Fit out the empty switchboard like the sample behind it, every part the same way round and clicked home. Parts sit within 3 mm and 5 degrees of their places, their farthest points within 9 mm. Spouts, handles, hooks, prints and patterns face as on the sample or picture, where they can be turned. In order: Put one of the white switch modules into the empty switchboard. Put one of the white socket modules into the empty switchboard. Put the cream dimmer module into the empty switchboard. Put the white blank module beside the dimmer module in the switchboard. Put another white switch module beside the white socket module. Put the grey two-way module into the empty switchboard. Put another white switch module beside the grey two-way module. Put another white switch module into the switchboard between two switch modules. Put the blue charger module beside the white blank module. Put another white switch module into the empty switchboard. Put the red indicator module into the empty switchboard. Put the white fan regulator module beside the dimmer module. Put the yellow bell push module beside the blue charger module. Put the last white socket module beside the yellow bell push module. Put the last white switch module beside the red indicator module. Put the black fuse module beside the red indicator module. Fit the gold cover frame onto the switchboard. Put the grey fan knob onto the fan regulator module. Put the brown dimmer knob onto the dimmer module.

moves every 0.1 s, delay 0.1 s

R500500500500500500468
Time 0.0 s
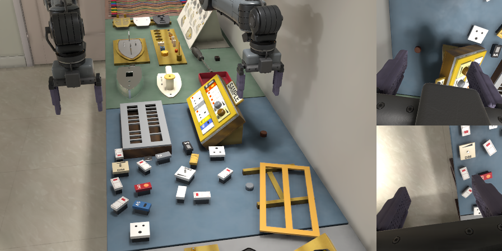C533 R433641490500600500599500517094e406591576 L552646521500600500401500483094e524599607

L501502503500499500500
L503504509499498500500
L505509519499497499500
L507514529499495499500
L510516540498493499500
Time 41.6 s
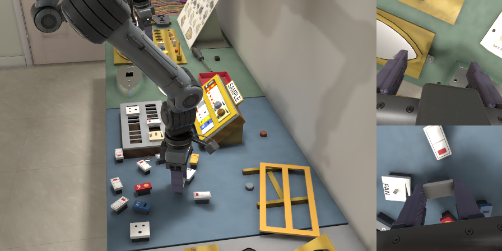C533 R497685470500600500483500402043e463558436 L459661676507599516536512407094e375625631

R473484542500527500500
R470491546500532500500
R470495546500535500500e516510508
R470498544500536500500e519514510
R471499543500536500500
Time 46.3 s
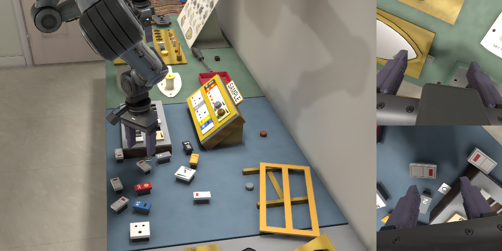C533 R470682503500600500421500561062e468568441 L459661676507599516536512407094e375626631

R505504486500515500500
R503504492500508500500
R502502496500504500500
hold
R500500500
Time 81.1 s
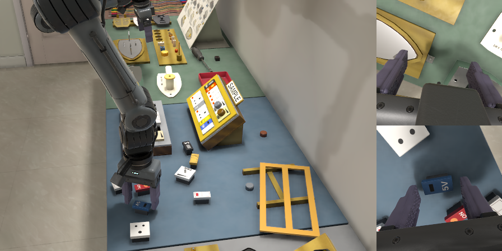C533 R474690456500600500404500527062e452551432 L459661676507599516536512407094e375625631

R500502499
hold
R500500500
R500500500500500500469
hold
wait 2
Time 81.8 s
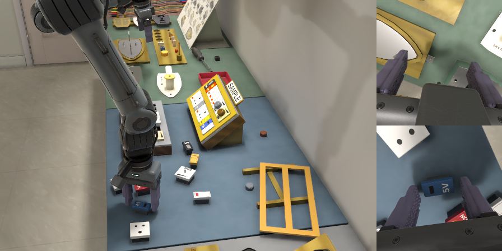C533 R474691456500600500404500527062e453552432 L459661676507599516536512407094e375625631

hold
hold
hold
hold
R500495500
R500489502
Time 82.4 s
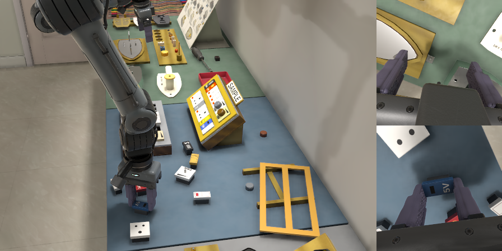C533 R474691456500600500404500527043e453552432 L459661676507599516536512407094e375625631

R499482510500499500500
R497478521500497500500
R494481535500495500500
R493486548500493500500
R492490555500490500500
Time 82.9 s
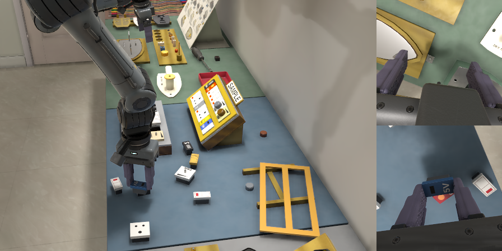C533 R472681468500600500402500522043e449548431 L459661676507599516536512407094e375625631

R491492557500489500500
R490493556500489501500
R491493556500488501500
R491493557501488500500e543527523
R491494556501489500500e548530532
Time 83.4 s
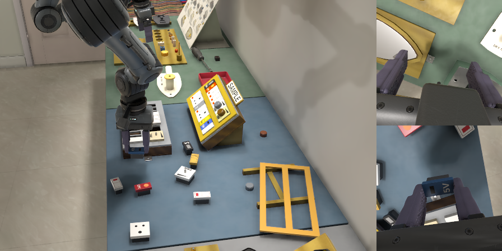C533 R467677500500600500400500500043e463559436 L459661676507599516536512407094e375625631

R493495551500491500500
R492497547500492501500
R494502538500494500500
R495506528500496500500
R497507515
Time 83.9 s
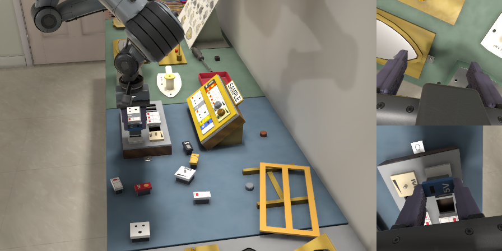C533 R463676525500600500401500484043e486576457 L459661676507599516536513407094e375625631

R499508505
hold
R500501500
hold
hold
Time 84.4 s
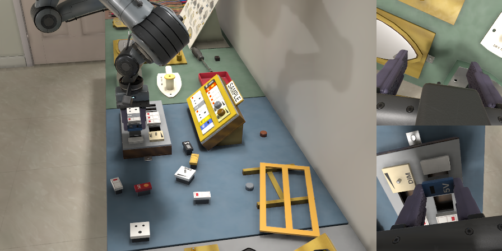C533 R462678528500600501401500484043e489580462 L459661676507599516536512407094e375625631

R500503500
R500506500
R500507500
R500508500
R500510500
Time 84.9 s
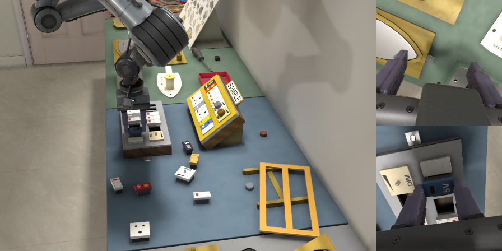C533 R462681528500600501401500484043e489580462 L459661676507599516536512407094e375626631

R500511500
R500511500
R499511500
R499510500
R498511499e500503503
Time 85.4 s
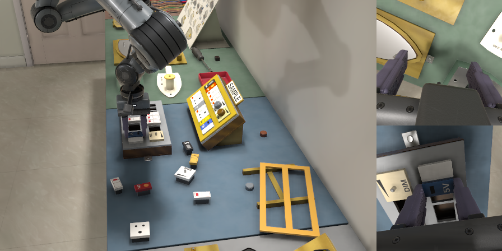C533 R462685528500600501401500484043e488582462 L459661676507599516536512407094e375625631

hold
hold
R498507499500500500500
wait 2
R499504500
R500502500500500500510
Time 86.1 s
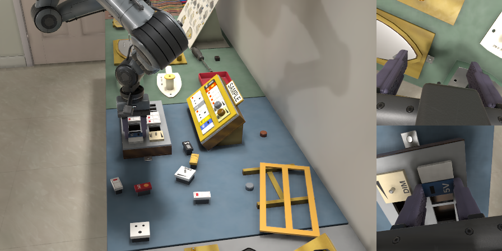C533 R462686528500600500401500483043e488582463 L459661676507599516536512407094e375626631

R500501500
hold
hold
hold
hold
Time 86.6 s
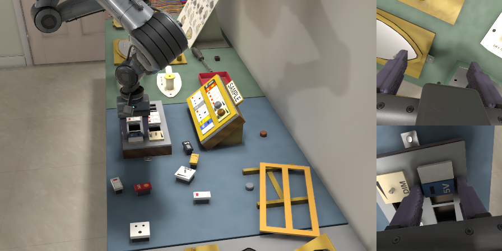C533 R462686528500600500401500483053e488583463 L459661676507599516536512407094e375626631

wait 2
R500495500
R502488498500500500509
R508483490
R516483480500501500500
R526489468
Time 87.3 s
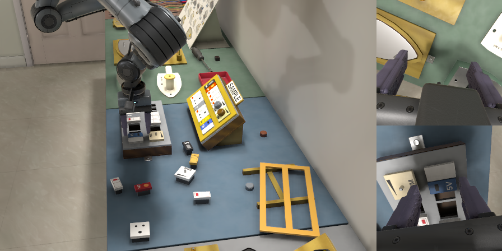C533 R465680525500600501401500484062e487579460 L459661676507599516536512407094e375626631

R533496459500502500500
R536501454500503500500
R537504453
R538505455500502500500
R538505454500503500500
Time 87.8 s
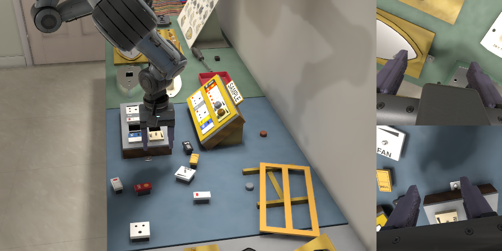C533 R484679501500600500401500487062e474564443 L459661676507599516536512407094e375626631

R537504454500503500500
R536504454499503500500
R535504457e498492497
R532504461500502499500e501496500
R526504468e502499501
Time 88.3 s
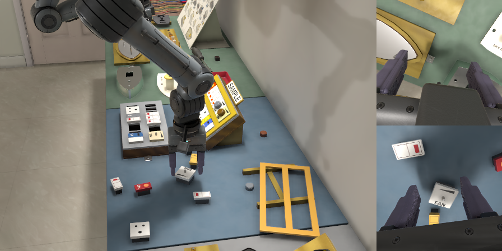C533 R502682478499600500400499492062e469558439 L459661676507599516536512407094e375626631

R519504475500501500500
R513504484
R507504492
R503502497
hold
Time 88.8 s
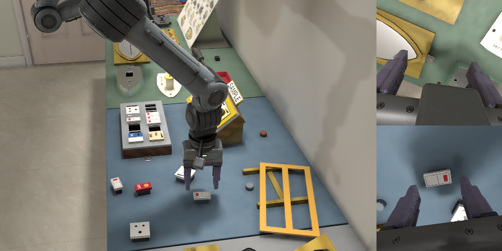C533 R512684466500600500400500494062e470558440 L459661676507599516536512407094e375625631

R500500500
hold
R500501500
R500506500
R499511500
R499514500
R500515500
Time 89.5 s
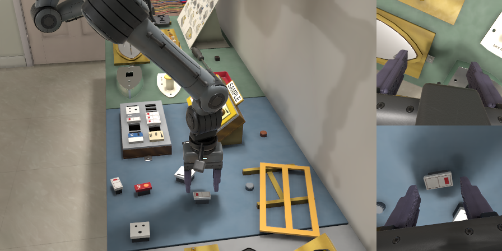C533 R512686466500600500400500494062e471560440 L459661676507599516536512407094e375625631

R500510500
R500505500
hold
hold
R500500500500501500469
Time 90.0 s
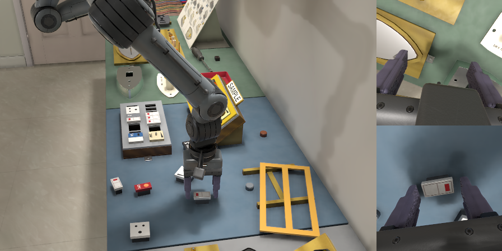C533 R512691466500600500400500494062e473562442 L459661676507599516536512407094e375625631

hold
hold
hold
hold
hold
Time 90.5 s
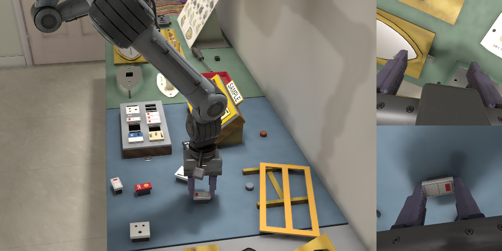C533 R512691466500600500400500495043e473562442 L459661676507599516536512407094e375625631

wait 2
R500494500
R500488503
R498484514500499500500
R495482529
R493484543500499500500
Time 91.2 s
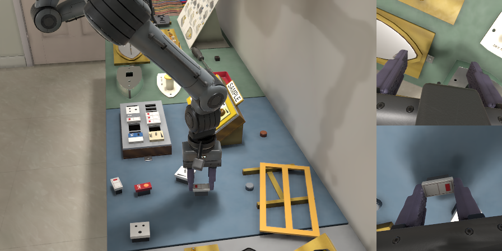C533 R511686470500600500400500494043e472560441 L459661676507599516536512407094e375625631

R491486553
R489488558500498500500e521505514
R487489559
R485490558500498501500
R481493557500498501500
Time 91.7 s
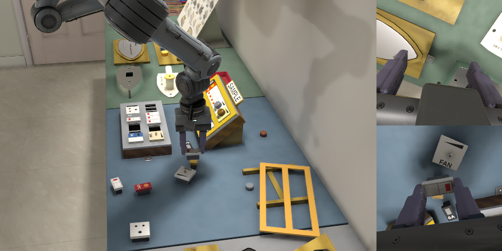C533 R505678501500600500400500491043e479562446 L459661676507599516536512407094e375626631

R478495556500498500500
R475496555500498500500e529516534
R473497555500498500500e530517539
R472498554500498500500e527520544
R470499553500498501500e525521549
